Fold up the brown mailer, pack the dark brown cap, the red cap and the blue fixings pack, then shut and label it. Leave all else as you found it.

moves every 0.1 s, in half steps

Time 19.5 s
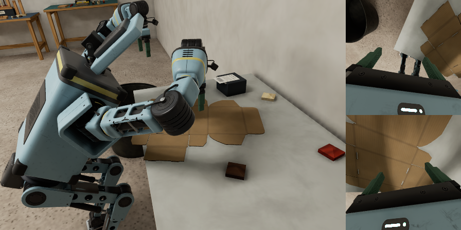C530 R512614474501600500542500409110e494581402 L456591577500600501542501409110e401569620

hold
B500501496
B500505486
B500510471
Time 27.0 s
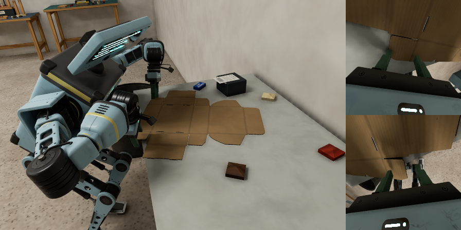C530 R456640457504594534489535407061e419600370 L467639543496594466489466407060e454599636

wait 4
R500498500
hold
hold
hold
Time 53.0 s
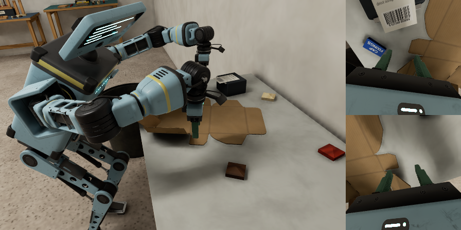C530 R513621438501600509485509402061e446578395 L532620550498600491485490402060e474578604

R516514541e523502528 L503516455
R498524559e516506520 L482522444
R492526563502500500500e514506519 L476524442498500500500
R495520547 L481520456498500500500
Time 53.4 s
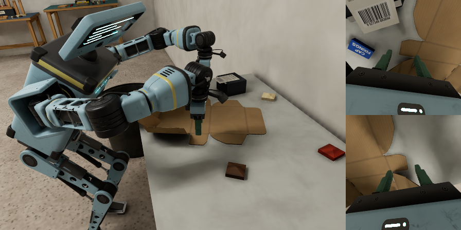C530 R515625449502600510485510402061e450579400 L530625539498600491485490402060e476579598

R496508523 Le501498494
L498500496
R500498500
L500500500
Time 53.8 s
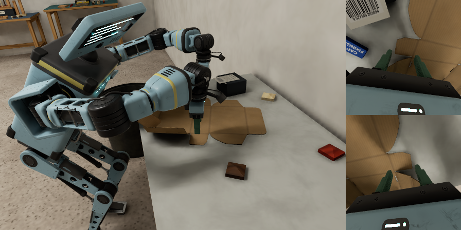C530 R515626451502599510485510402061e451579401 L528626537499600490484490402060e476579598

R502520500 L502520498
R502554502498502500500 L502554496502500500500
R504570502496502500500 L502570498
R504562504 L502562498502500500500
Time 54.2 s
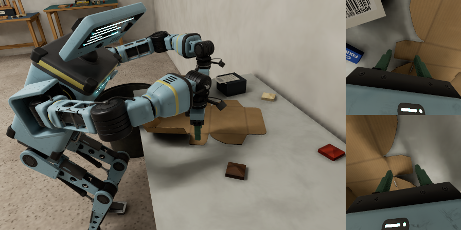C530 R515635452502600509484509402061e452584401 L529635536499600491484491402060e477583598

R500546502498500500500 L502546498
R500534502 L500532496502502500500e502508496
R500522500 L500522500
R500508500 L500508500
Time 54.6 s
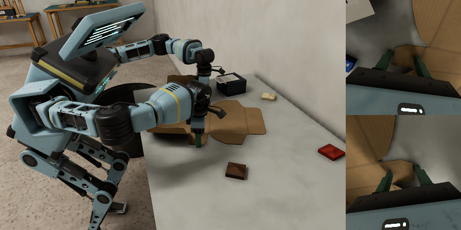C530 R515643452502600508484508402061e453587401 L529642536499600492484492402060e478586597

R500506500
L500506500500500500500
hold
R500504502 L500504498
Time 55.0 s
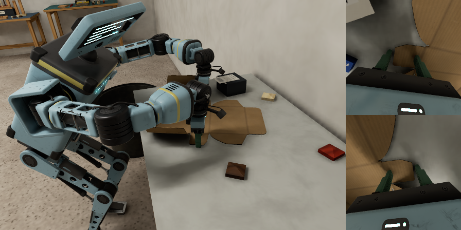C530 R515643452502600507484508402061e453587402 L529642536499600493484493402060e478586597

R501502508 L499502492
R501502514 L499502486
R502502518 L498502480
R502502516 L498502484
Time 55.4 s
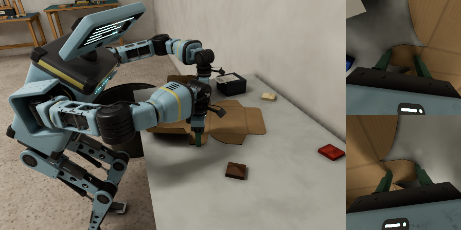C530 R516643454502600507483507402062e453587403 L529642534499600494484494401061e478586595

hold
hold
R501490510508498499500 L499492490492500501500
R501480508512498499500 L499480492488500501500
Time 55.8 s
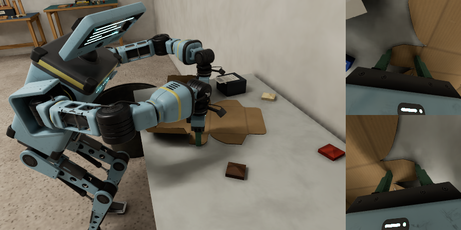C530 R516642454502600508484508402062e453587403 L529642534499600493485492401061e478586595

R501468510516498498500 L497468488484500502500
R501462514518500498500e491488489 L497460486480502502500
R502458518520500496500 L496458482478502502500
R502460522522498496500 L498460478480500502500
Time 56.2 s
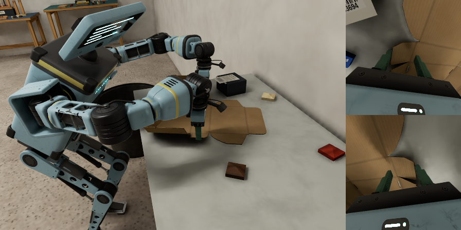C530 R516634455504598519484519403062e451585400 L529633533497598481485480403061e477585599

R502466524518498498500 L497466474482500504500
R504474522514500499500 L498472476486500503500
R504482516 L498482484492500501500
R501492506504500500500
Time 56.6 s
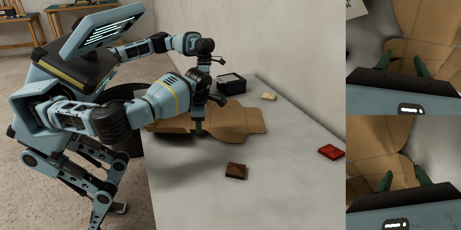C530 R517629459505596527485527405061e451585400 L528628529496596474485473405060e477584599

R496502484506500499500 L502504516494500501500e494498517
R494514462508500499500 L504514536490500501500e488506535
R494530460510500499500 L504530540490500501500e490524537
R495544472508500499500 L503544530492500501500e493534529
